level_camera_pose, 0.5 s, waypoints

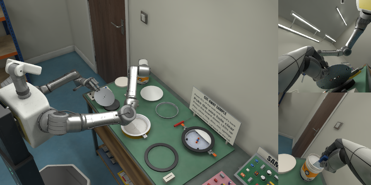R 16 1183 1596, -2 88 47, 1 -47 88, 3, tips 17 41 134, 26 60 135, 7 60 135, -11 46 60. L -306 1303 1503, 75 29 -59, -23 96 18, 0, tips 17 -40 133, 26 -52 135, 7 -52 134, -11 -47 60. Base. Camera 1402, 0 66 75, 100 0 0
R504796649498588547501453588003t500500500i500500500m500500500r500500500 L424826626575529441477596518000t500500500i500500500m500500500r500500500 B500500500

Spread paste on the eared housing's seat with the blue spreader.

R504795672506587548513452586000t502545472i493473485m498478487 L423826626t498455473i492522488m498518488
